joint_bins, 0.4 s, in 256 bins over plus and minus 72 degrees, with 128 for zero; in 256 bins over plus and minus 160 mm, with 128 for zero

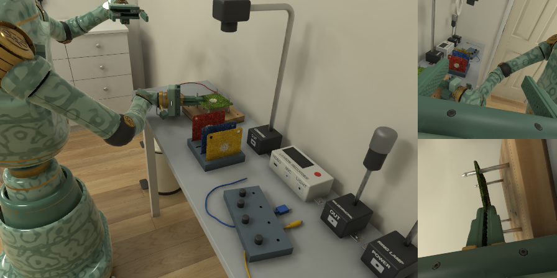R joints 52 3 -77 76 -15 -104 36, 619 -34 71, 96 -30 -2, -3 -1 -100, 3. L joints 34 61 -7 115 -59 75 -74, 429 207 328, 7 -100 -7, -100 -7 7, 110. Torso joints 271. Base. Camera 258 -960 558, 33 76 -55, 92 -38 4

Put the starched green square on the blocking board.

127 127 131 129 138 130 118 0 128 128 128 128 128 128 128 255 128 128 128 128
